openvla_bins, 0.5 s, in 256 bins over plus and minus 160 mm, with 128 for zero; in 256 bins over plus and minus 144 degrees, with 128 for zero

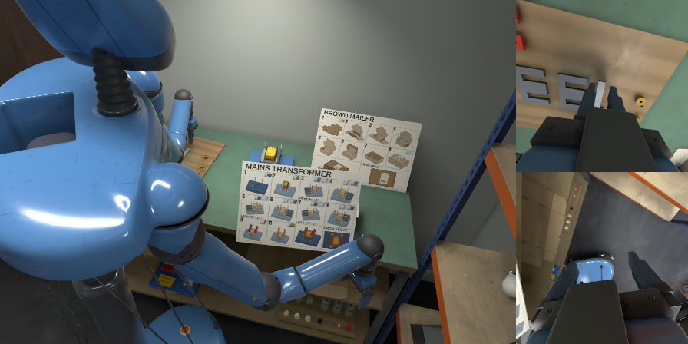R 303 379 1157, -4 76 65, 38 62 -69, 94. L -329 -149 1703, -4 76 65, 95 23 -20, 26. Base. Camera 1936, 4 -76 -65

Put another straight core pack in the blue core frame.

128 128 128 128 128 128 255 127 143 141 128 128 128 70 128 128 128
